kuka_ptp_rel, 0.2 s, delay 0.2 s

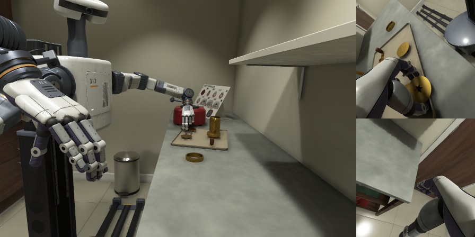R joints -14 59 60 129 78 -105 11, 343 -469 1000, 0 0 -100, 100 0 0, 96, tips 15 -12 123, 21 106 124, 4 106 125, -13 107 122, -28 104 102. L joints 77 93 -93 73 133 -82 -111, 368 587 823, 6 1 -100, -14 99 0, 59, tips 15 -7 125, 24 -81 125, 6 -82 126, -10 -40 64, -21 -39 58. Torso joints 604. Base. Camera 582 -774 1147, -19 96 -19, 98 20 3

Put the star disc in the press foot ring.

L: PTP_REL {A1 0.51, A2 0.38, A3 0.80, A4 0.86, A5 -0.57, A6 -0.59, A7 1.20}
L: GRIP(43.9)
L: SET_ring({ring_x 0.0, ring_y -0.9, ring_z -0.3})
L: SET_little({little_x -0.2, little_y -1.1, little_z -0.8})
